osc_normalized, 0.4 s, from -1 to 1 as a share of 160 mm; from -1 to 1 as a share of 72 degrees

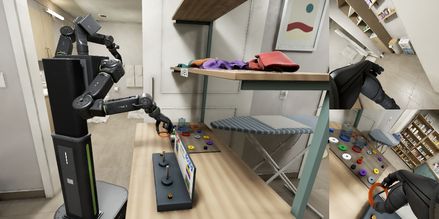R -27 -560 146, 0 0 -100, 50 -86 0, 46, tips 13 12 105, 20 69 106, 4 72 105, -9 36 47, -18 35 43. L 473 33 493, 0 0 -100, -100 0 0, 81, tips 13 10 103, 18 -89 104, 3 -90 105, -11 -90 102, -24 -88 86. Base. Camera -781 -802 493, 92 29 -27, 31 -95 2

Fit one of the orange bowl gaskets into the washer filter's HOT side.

[-0.481, -0.154, 0.032, 0.001, 0.000, -0.099, 0.22, 0.000, 0.000, 0.000, 0.000, 0.000, 0.000, 0.000, 0.000, 0.000, 0.000, 0.000, 0.000, 0.000, 0.000, 0.000, -0.003, 0.002, 0.001, 0.000, 0.000, 0.000, -1.00, 0.000, 0.000, 0.000, 0.000, 0.000, 0.000, 0.000, 0.000, 0.000, 0.000, 0.000, 0.000, 0.000, 0.000, 0.000, 0.000, 0.000, 0.000]
